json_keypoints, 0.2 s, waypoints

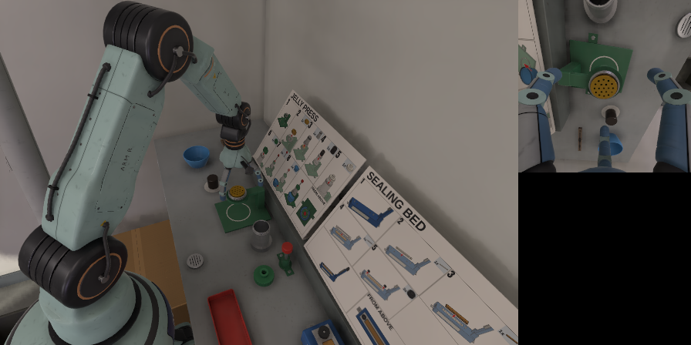R 390 248 915, -1 0 -100, -86 50 0, 135, tips 0 -76 147, 65 38 147, -65 38 147. Base. Camera 104 -390 1571, 38 65 -66, 87 -49 1
{"arm": {"points": [391.2, 248.3, 1034.8, 457.0, 208.9, 914.4, 323.4, 286.8, 915.2], "thumb": [0.0, -75.5, 147.2], "index": [65.2, 37.7, 147.4], "middle": [-65.1, 37.6, 147.4]}, "base": [0.0, 0.0, 0.000]}

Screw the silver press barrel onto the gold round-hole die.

{"arm": {"points": [383.9, 229.5, 1035.2, 451.3, 199.2, 917.7, 331.4, 270.3, 913.4], "thumb": [0.0, -67.1, 146.5], "index": [56.7, 32.9, 146.7], "middle": [-56.5, 32.9, 146.7]}, "base": [-0.2, 0.0, 0.000]}
